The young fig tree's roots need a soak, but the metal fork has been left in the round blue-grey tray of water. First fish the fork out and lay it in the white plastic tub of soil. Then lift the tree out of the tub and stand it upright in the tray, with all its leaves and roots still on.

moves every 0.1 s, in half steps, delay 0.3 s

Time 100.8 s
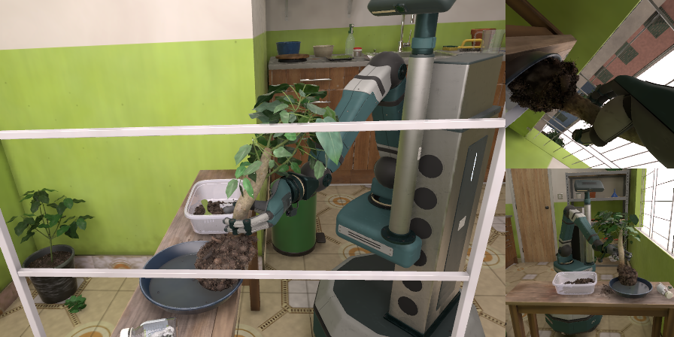C522 R485592407400505493507500400045t515517625i524577626m506577626e588533487

hold
hold
hold
hold
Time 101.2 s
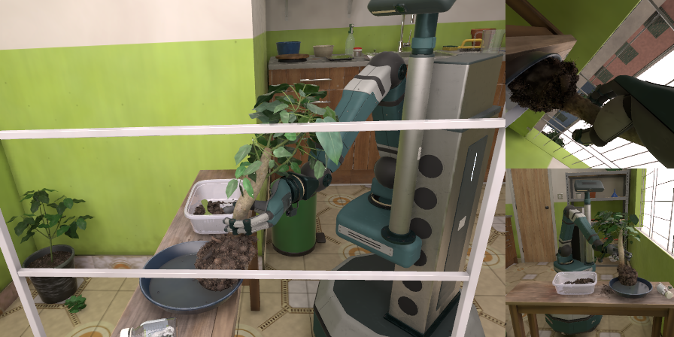C522 R485592407400505493507500400045t515517625i524577626m506577626e588533487

hold
hold
hold
hold
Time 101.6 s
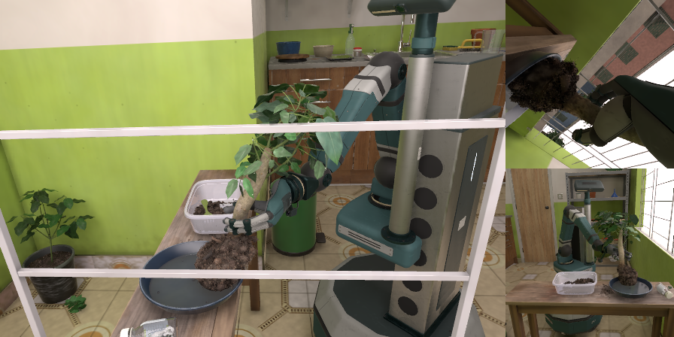C522 R485592407400505493507500400045t515517625i524577626m506577626e588533487

hold
hold
hold
hold
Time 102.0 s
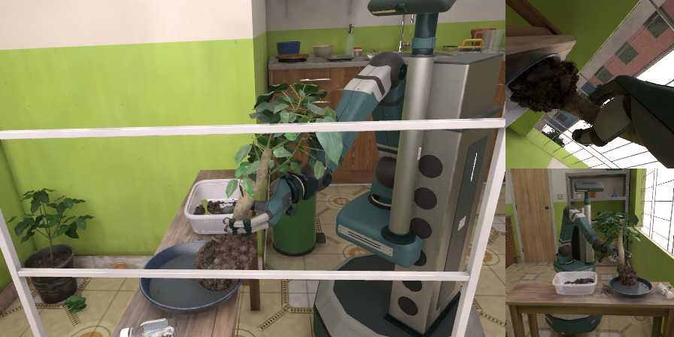C522 R485592407400505493507500400045t515517625i524577626m506577626e588533487

hold
hold
hold
hold
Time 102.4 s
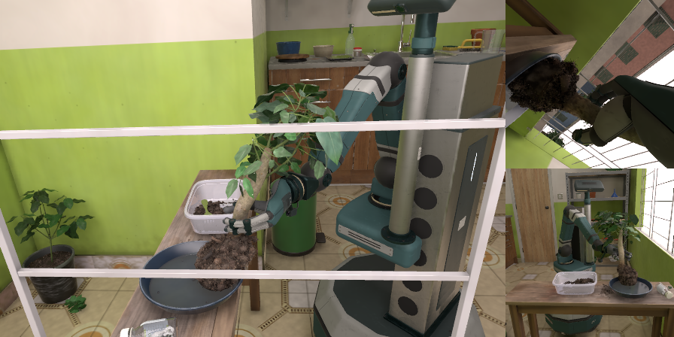C522 R485592407400505493507500400045t515517625i524577626m506577626e588533487

hold
hold
hold
hold
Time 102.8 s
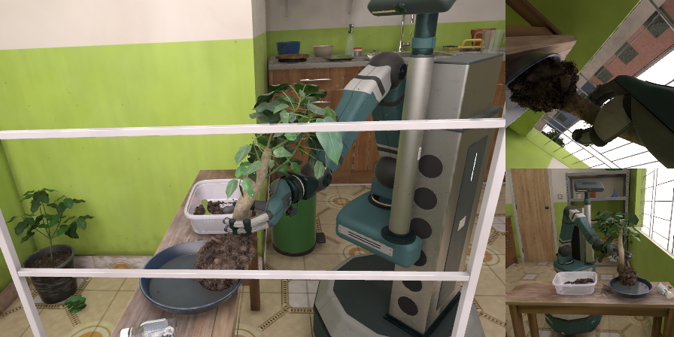C522 R485592407400505493507500400045t515517625i524577626m506577626e588533487

hold
hold
hold
hold
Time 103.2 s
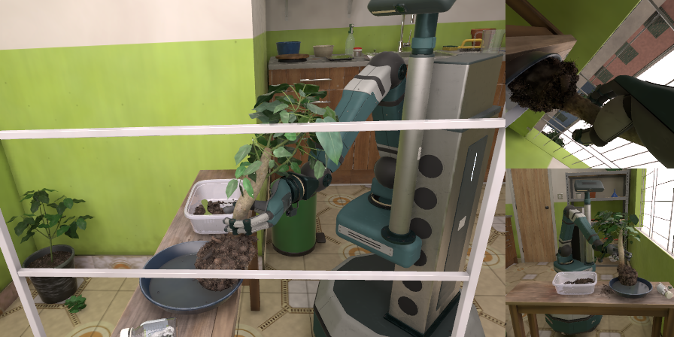C522 R485592407400505493507500400045t515517625i524577626m506577626e588533487

hold
hold
hold
hold
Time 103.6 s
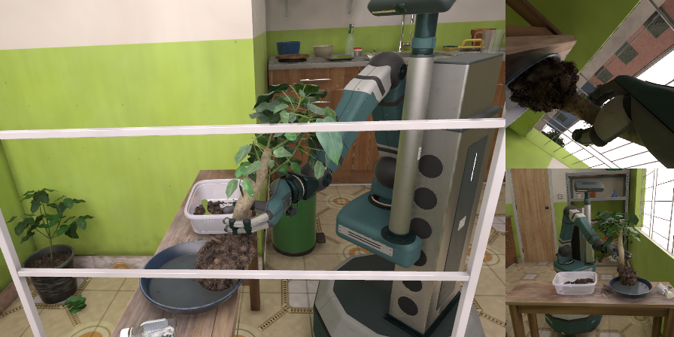C522 R485592407400505493507500400045t515517625i524577626m506577626e588533487

hold
hold
hold
hold
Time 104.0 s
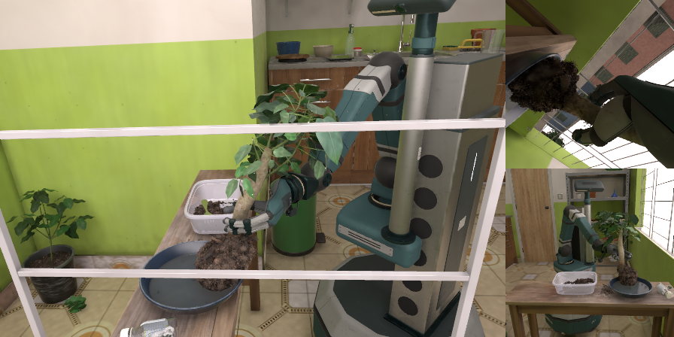C522 R485592407400505493507500400045t515517625i524577626m506577626e588533487

hold
hold
hold
hold
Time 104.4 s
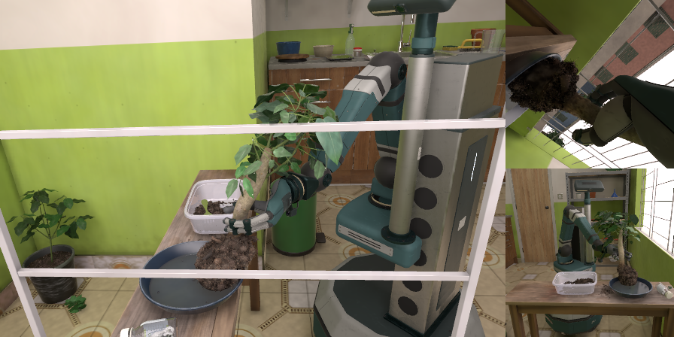C522 R485592407400505493507500400045t515517625i524577626m506577626e588533487

hold
hold
hold
hold
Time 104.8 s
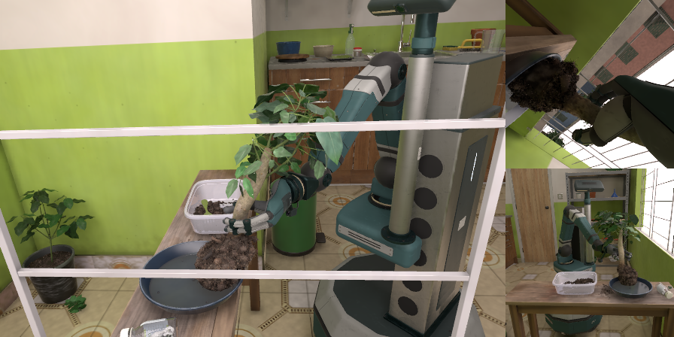C522 R485592407400505493507500400045t515517625i524577626m506577626e588533487

hold
hold
hold
hold
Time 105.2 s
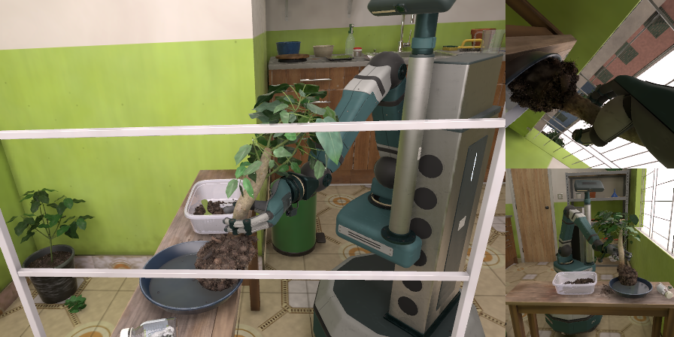C522 R485592407400505493507500400045t515517625i524577626m506577626e588533487

hold
hold
hold
hold
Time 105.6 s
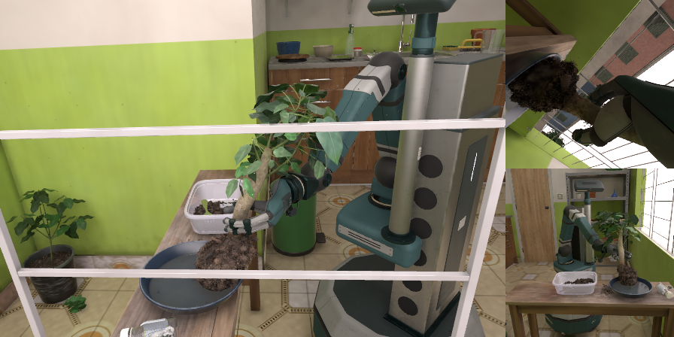C522 R485592407400505493507500400045t515517625i524577626m506577626e588533487

hold
hold
hold
hold
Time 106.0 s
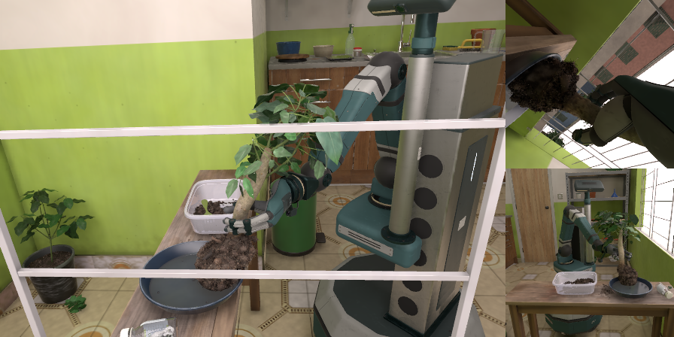C522 R485592407400505493507500400045t515517625i524577626m506577626e588533487

hold
hold
hold
hold
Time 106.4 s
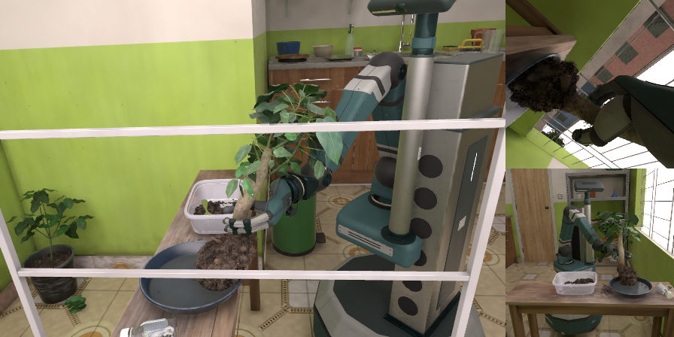C522 R485592407400505493507500400045t515517625i524577626m506577626e588533487

hold
hold
hold
hold
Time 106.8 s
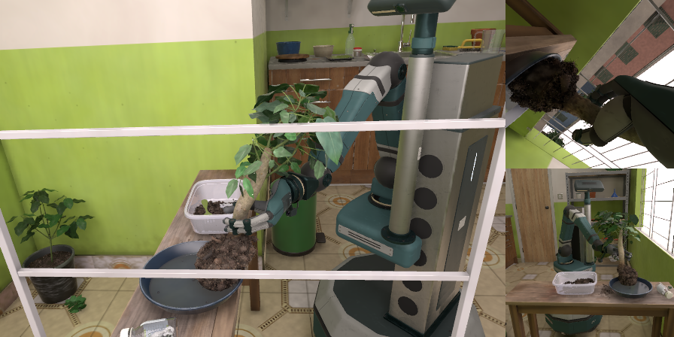C522 R485592407400505493507500400045t515517625i524577626m506577626e588533487

hold
hold
hold
hold
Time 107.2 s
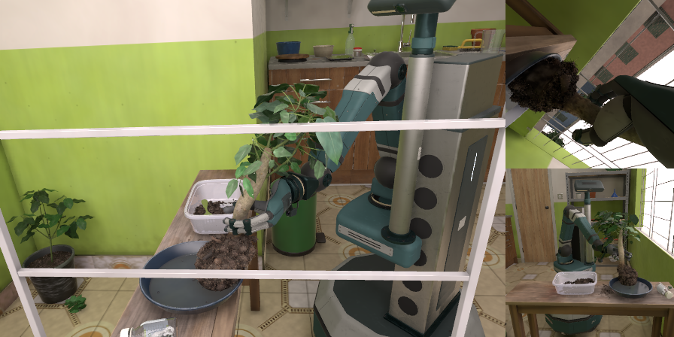C522 R485592407400505493507500400045t515517625i524577626m506577626e588533487

hold
hold
hold
hold
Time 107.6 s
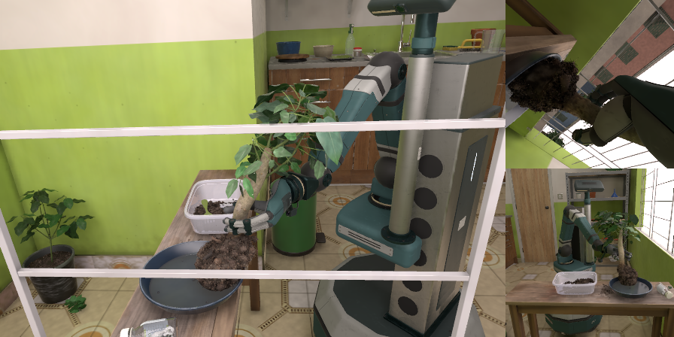C522 R485592407400505493507500400045t515517625i524577626m506577626e588533487

hold
hold
hold
hold
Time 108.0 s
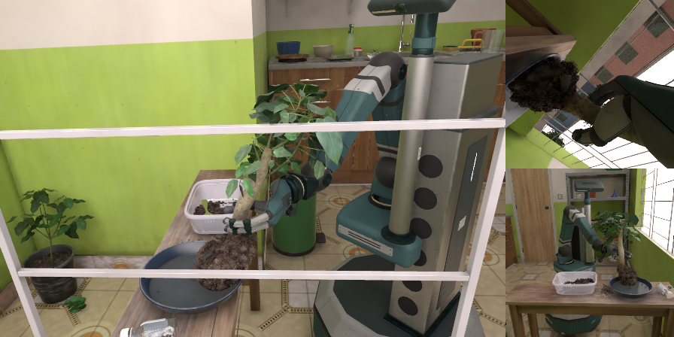C522 R485592407400505493507500400045t515517625i524577626m506577626e588533487

hold
hold
hold
hold
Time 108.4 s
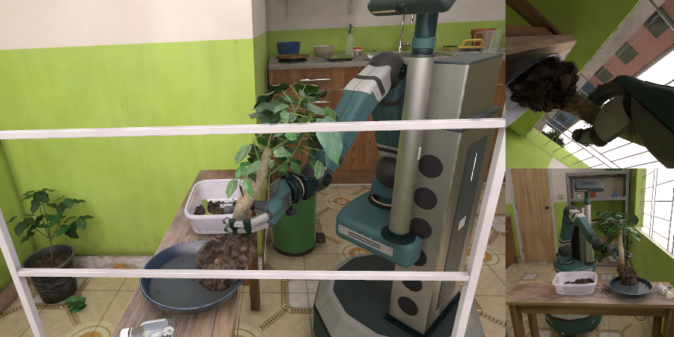C522 R485592407400505493507500400045t515517625i524577626m506577626e588533487

hold
hold
hold
hold
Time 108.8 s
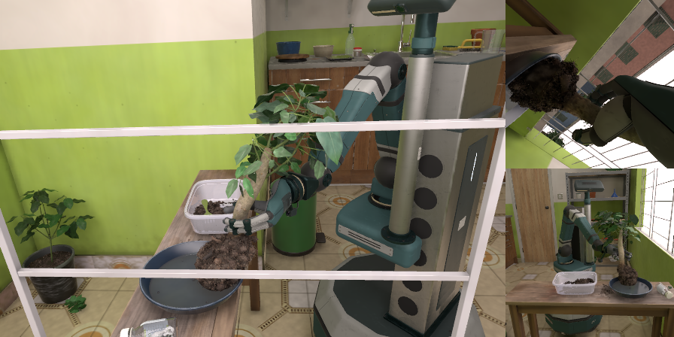C522 R485592407400505493507500400045t515517625i524577626m506577626e588533487

hold
hold
hold
hold
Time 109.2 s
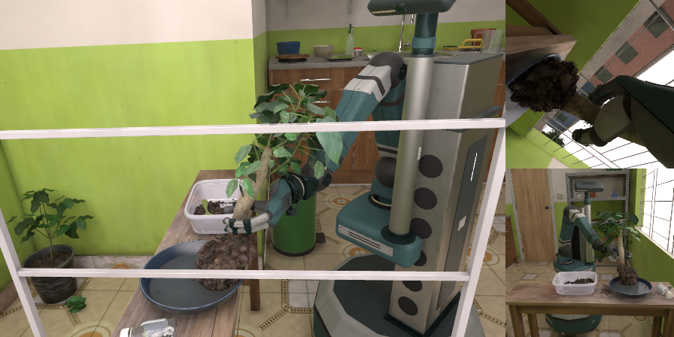C522 R485592407400505493507500400045t515517625i524577626m506577626e588533487

hold
hold
hold
hold
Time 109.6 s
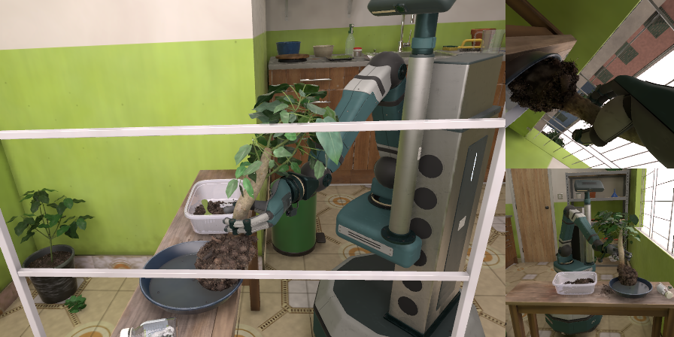C522 R485592407400505493507500400045t515517625i524577626m506577626e588533487

hold
hold
hold
hold
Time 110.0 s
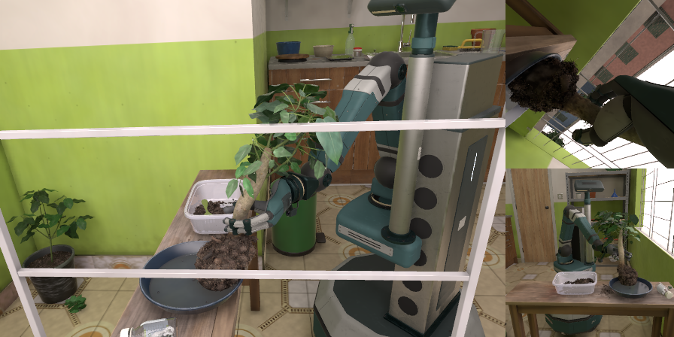C522 R485592407400505493507500400045t515517625i524577626m506577626e588533487

hold
hold
hold
hold
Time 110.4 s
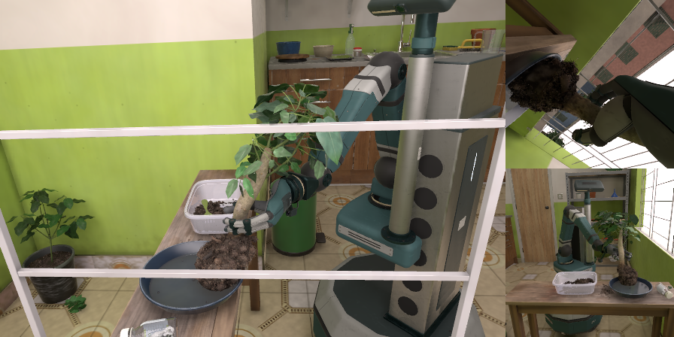C522 R485592407400505493507500400045t515517625i524577626m506577626e588533487

hold
hold
hold
hold
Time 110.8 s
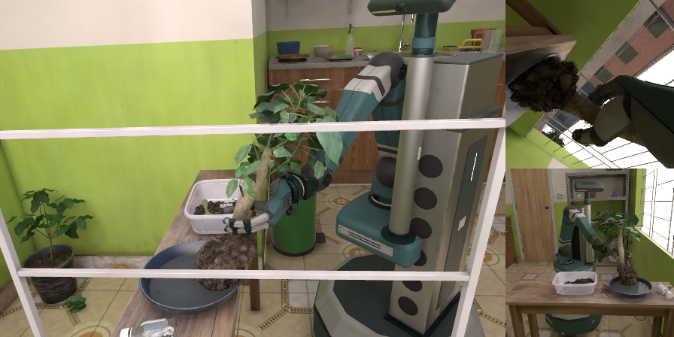C522 R485592407400505493507500400045t515517625i524577626m506577626e588533487

hold
hold
hold
hold
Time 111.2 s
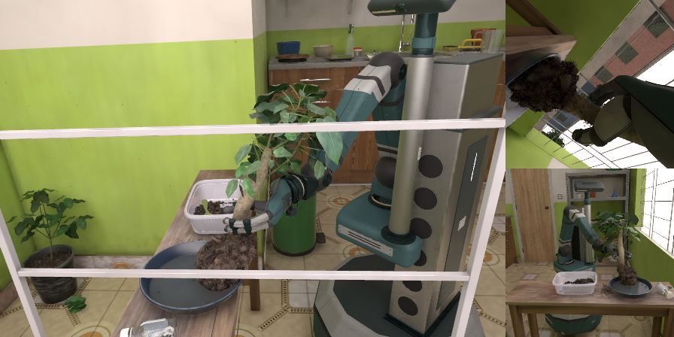C522 R485592407400505493507500400045t515517625i524577626m506577626e588533487

hold
hold
hold
hold
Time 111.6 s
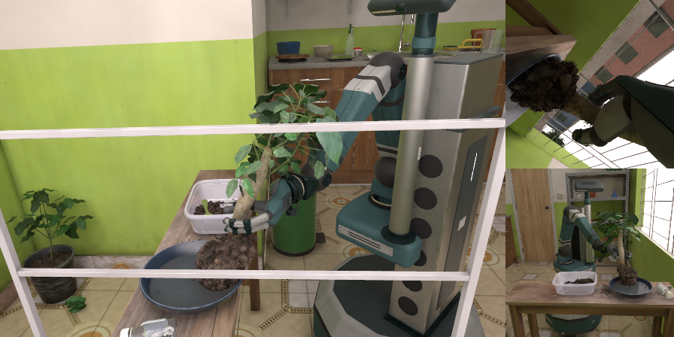C522 R485592407400505493507500400045t515517625i524577626m506577626e588533487

hold
hold
hold
hold
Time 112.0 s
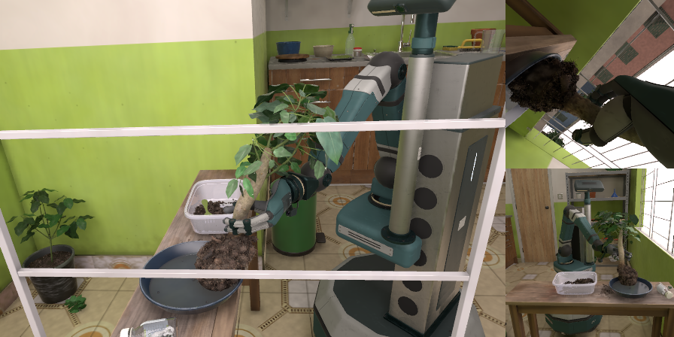C522 R485592407400505493507500400045t515517625i524577626m506577626e588533487

hold
hold
hold
hold
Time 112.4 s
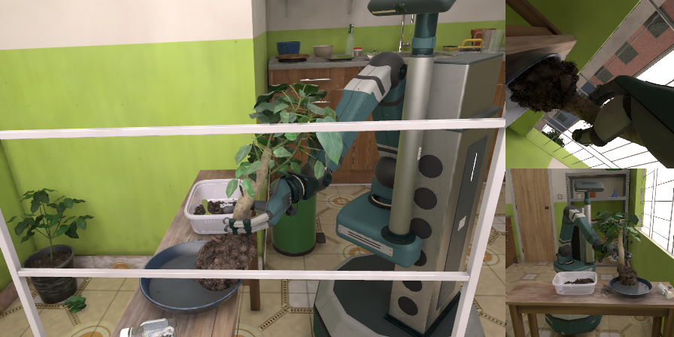C522 R485592407400505493507500400045t515517625i524577626m506577626e588533487

hold
hold
hold
hold
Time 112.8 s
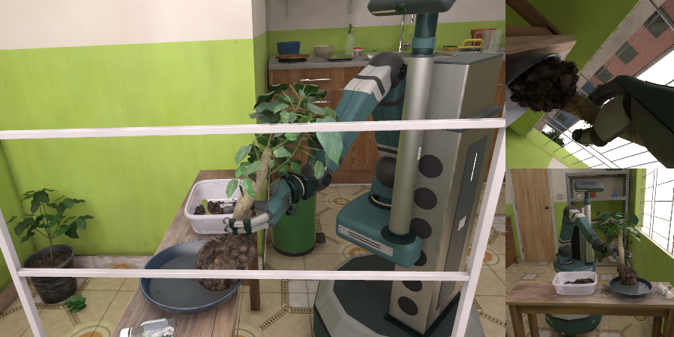C522 R485592407400505493507500400045t515517625i524577626m506577626e588533487

hold
hold
hold
hold
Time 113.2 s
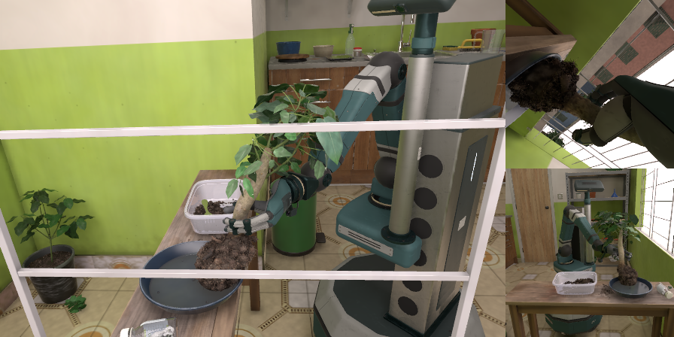C522 R485592407400505493507500400045t515517625i524577626m506577626e588533487

hold
hold
hold
hold
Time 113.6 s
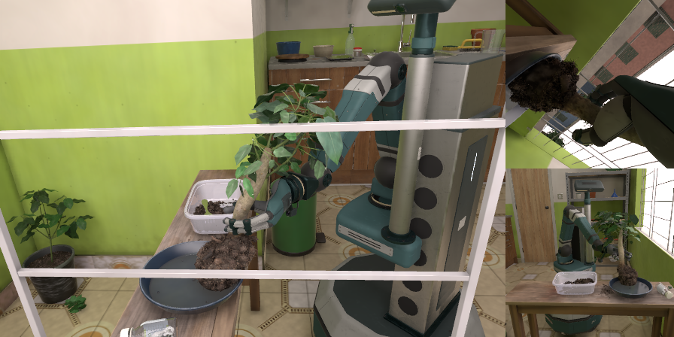C522 R485592407400505493507500400045t515517625i524577626m506577626e588533487

hold
hold
hold
hold
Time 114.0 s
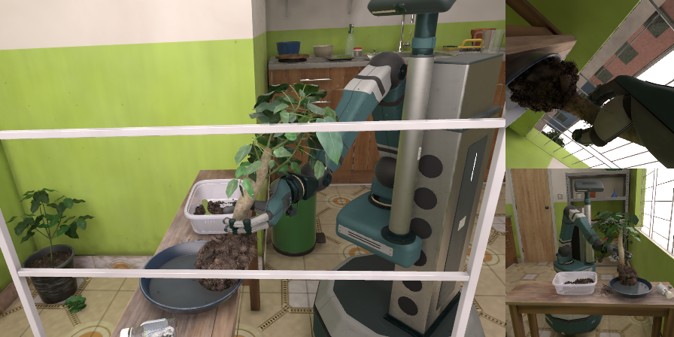C522 R485592407400505493507500400045t515517625i524577626m506577626e588533487

hold
hold
hold
hold
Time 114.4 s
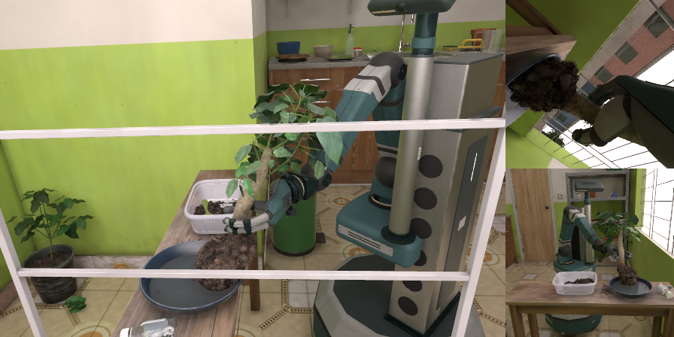C522 R485592407400505493507500400045t515517625i524577626m506577626e588533487

hold
hold
hold
hold
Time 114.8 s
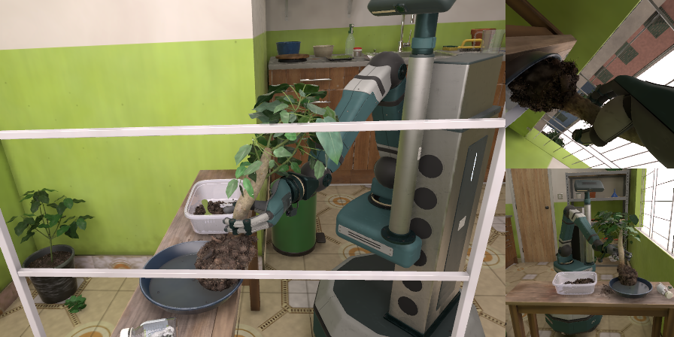C522 R485592407400505493507500400045t515517625i524577626m506577626e588533487

hold
hold
hold
hold
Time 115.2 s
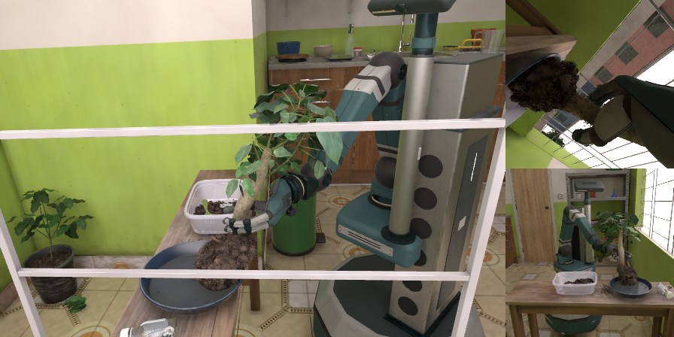C522 R485592407400505493507500400045t515517625i524577626m506577626e588533487

hold
hold
hold
hold
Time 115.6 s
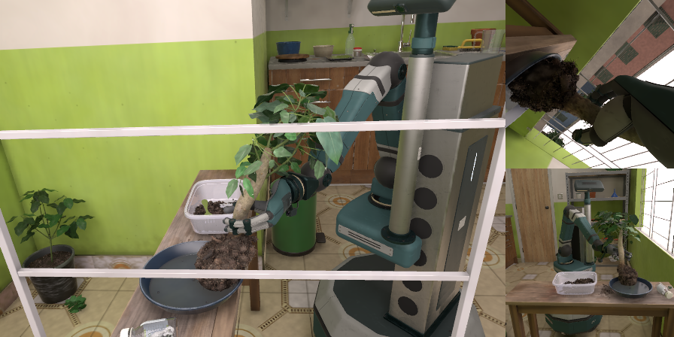C522 R485592407400505493507500400045t515517625i524577626m506577626e588533487

hold
hold
hold
hold
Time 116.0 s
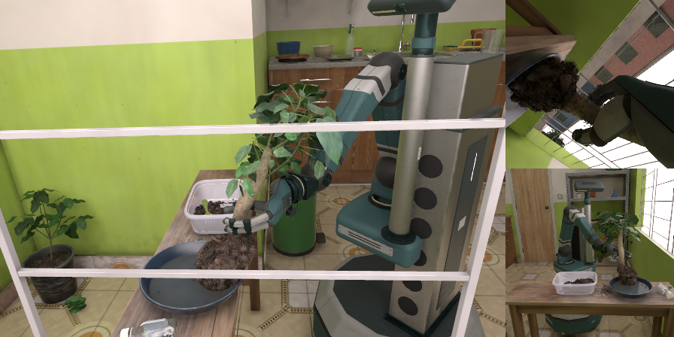C522 R485592407400505493507500400045t515517625i524577626m506577626e588533487

hold
hold
hold
hold
